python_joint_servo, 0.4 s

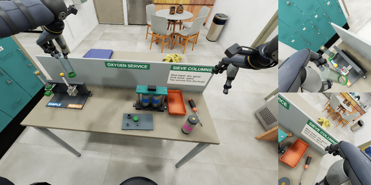R joints 65 63 -41 121 -115 94 -134, 504 -290 1202, 0 0 -100, 100 0 0, 96, tips 15 -12 123, 21 106 124, 4 106 125, -13 107 122, -28 104 102. L joints 118 47 -114 80 74 -101 104, 598 417 1225, -1 -1 -100, -19 -98 1, 29, tips 15 -25 124, 24 -68 125, 6 -68 125, -10 -42 56, -22 -42 51. Torso joints 805. Base. Camera 129 6 1515, 67 5 -74, 8 -100 0
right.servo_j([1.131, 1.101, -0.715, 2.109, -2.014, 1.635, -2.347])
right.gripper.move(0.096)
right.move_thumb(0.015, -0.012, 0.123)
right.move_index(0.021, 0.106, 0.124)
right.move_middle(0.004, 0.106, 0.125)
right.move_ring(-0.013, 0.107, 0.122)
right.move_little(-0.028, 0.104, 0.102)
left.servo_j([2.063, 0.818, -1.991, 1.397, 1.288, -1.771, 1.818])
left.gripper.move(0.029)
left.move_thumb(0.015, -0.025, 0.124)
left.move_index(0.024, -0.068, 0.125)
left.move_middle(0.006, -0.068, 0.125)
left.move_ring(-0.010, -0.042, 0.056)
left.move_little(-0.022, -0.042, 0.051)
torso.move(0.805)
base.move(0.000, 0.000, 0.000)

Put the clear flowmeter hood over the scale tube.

left.servo_j([2.059, 0.831, -1.984, 1.221, 1.246, -1.752, 1.683])
left.gripper.move(0.014)
left.move_thumb(0.017, -0.045, 0.119)
left.move_index(0.022, -0.057, 0.122)
left.move_middle(0.006, -0.058, 0.121)
left.move_little(-0.021, -0.042, 0.051)
